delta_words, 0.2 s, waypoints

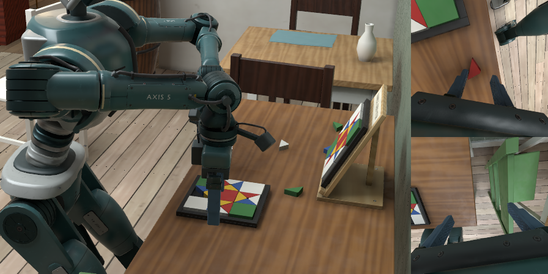R 33 598 1042, 0 100 0, -9 0 -100, 110. L 28 773 1622, 1 100 -1, -73 1 68, 46. Base. Camera 818, 1 41 91, 100 -2 0

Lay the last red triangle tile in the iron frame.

R right 0 L right 6 down 14 near 6 tipaway 0 close 9 B500500500
